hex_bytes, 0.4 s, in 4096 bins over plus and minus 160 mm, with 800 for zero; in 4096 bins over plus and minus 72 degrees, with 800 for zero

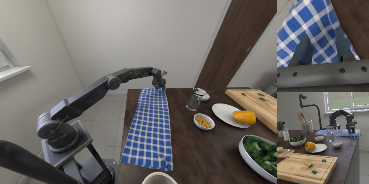R 191 448 659, 34 91 25, 83 -17 -53, 46. Camera 492, 0 59 81, 100 0 0

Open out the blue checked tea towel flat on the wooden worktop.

6B57A05E68867037631B5
